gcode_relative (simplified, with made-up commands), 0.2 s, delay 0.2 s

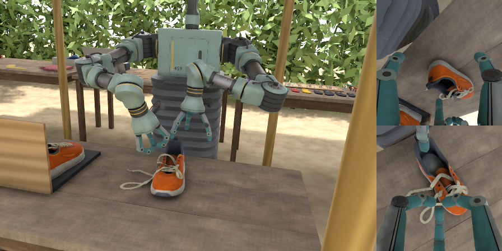R 504 -47 126, -32 27 -91, 86 48 -16, 14, tips 0 -15 133, 13 8 132, -13 8 133. L 339 47 129, 6 -6 -100, 26 96 -5, 142, tips 0 83 146, 71 -41 146, -70 -41 147. Base. Camera 1448 172 535, -94 -11 -32, -13 99 5

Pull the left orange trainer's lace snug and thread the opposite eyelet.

T1 G91 G1 X0.3 Y-0.2 Z-0.3 A0.0 B0.0 C0.0 S26.0
T1 M100 (thumb) 0.0 -8.4 0.1
T1 M100 (index) 7.7 4.0 0.1
T1 M100 (middle) -7.1 3.8 0.7
